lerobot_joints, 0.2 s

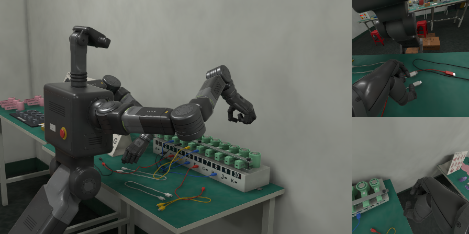R joints 114 76 -89 106 -107 90 -98, 472 -426 323, 14 26 -96, 65 -76 -11, 11, tips 18 28 107, 18 65 108, 7 44 74, -10 40 66, -21 40 60. L joints 93 22 -122 92 -50 80 90, 303 132 37, -19 37 -91, 89 45 0, 10, tips 17 -29 106, 18 -65 108, 6 -43 74, -10 -41 66, -22 -39 60. Torso joints 295. Base. Camera -779 -1593 776, 60 76 -25, 78 -62 1
{"right_j1.pos": 113.7, "right_j2.pos": 76.1, "right_j3.pos": -88.7, "right_j4.pos": 105.6, "right_j5.pos": -107.1, "right_j6.pos": 89.9, "right_j7.pos": -97.9, "right_grip.pos": 12, "right_thumb_x.pos": 17.6, "right_thumb_y.pos": 28.2, "right_thumb_z.pos": 106.7, "right_index_x.pos": 17.8, "right_index_y.pos": 65.2, "right_index_z.pos": 107.5, "right_middle_x.pos": 6.6, "right_middle_y.pos": 43.5, "right_middle_z.pos": 73.9, "right_ring_x.pos": -9.9, "right_ring_y.pos": 40.0, "right_ring_z.pos": 66.2, "right_little_x.pos": -21.4, "right_little_y.pos": 39.5, "right_little_z.pos": 59.7, "left_j1.pos": 92.8, "left_j2.pos": 22.3, "left_j3.pos": -121.9, "left_j4.pos": 92.3, "left_j5.pos": -50.5, "left_j6.pos": 80.5, "left_j7.pos": 90.2, "left_grip.pos": 11, "left_thumb_x.pos": 17.5, "left_thumb_y.pos": -29.0, "left_thumb_z.pos": 106.4, "left_index_x.pos": 17.8, "left_index_y.pos": -64.9, "left_index_z.pos": 107.5, "left_middle_x.pos": 6.4, "left_middle_y.pos": -43.3, "left_middle_z.pos": 74.0, "left_ring_x.pos": -9.9, "left_ring_y.pos": -40.5, "left_ring_z.pos": 66.0, "left_little_x.pos": -21.5, "left_little_y.pos": -39.3, "left_little_z.pos": 59.7, "t1.pos": 295.1, "forward.pos": 0.0, "left.pos": 0.0, "turn_left.pos": 0.0}

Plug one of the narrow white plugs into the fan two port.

{"right_j1.pos": 113.7, "right_j2.pos": 76.0, "right_j3.pos": -88.7, "right_j4.pos": 105.6, "right_j5.pos": -107.1, "right_j6.pos": 90.0, "right_j7.pos": -97.9, "right_grip.pos": 12, "right_thumb_x.pos": 17.7, "right_thumb_y.pos": 28.2, "right_thumb_z.pos": 106.7, "right_index_x.pos": 17.7, "right_index_y.pos": 65.3, "right_index_z.pos": 107.9, "right_middle_x.pos": 6.6, "right_middle_y.pos": 43.6, "right_middle_z.pos": 74.0, "right_ring_x.pos": -9.9, "right_ring_y.pos": 40.0, "right_ring_z.pos": 66.0, "right_little_x.pos": -21.0, "right_little_y.pos": 39.5, "right_little_z.pos": 59.3, "left_j1.pos": 92.5, "left_j2.pos": 23.6, "left_j3.pos": -122.0, "left_j4.pos": 92.6, "left_j5.pos": -50.3, "left_j6.pos": 78.7, "left_j7.pos": 91.6, "left_grip.pos": 11, "left_thumb_x.pos": 17.5, "left_thumb_y.pos": -28.8, "left_thumb_z.pos": 106.5, "left_index_x.pos": 17.8, "left_index_y.pos": -65.0, "left_index_z.pos": 107.6, "left_middle_x.pos": 6.4, "left_middle_y.pos": -43.3, "left_middle_z.pos": 74.1, "left_ring_x.pos": -9.9, "left_ring_y.pos": -40.5, "left_ring_z.pos": 66.1, "left_little_x.pos": -21.0, "left_little_y.pos": -39.3, "left_little_z.pos": 60.1, "t1.pos": 295.1, "forward.pos": 0.1, "left.pos": 0.0, "turn_left.pos": 0.0}
